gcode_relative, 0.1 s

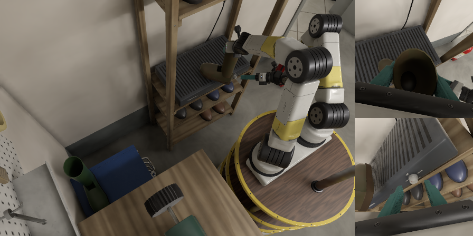R 569 -189 71, 71 42 -56, 0 -80 -60, 50. L 618 -53 345, 46 -33 -82, -58 -81 0, 73. Camera 10 711 1397, 36 -26 -89, -54 -84 3

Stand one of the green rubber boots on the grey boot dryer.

T2 G91 G1 X15.6 Y-14.7 Z-3.7 A0.0 B0.1 C-4.2 S64.6
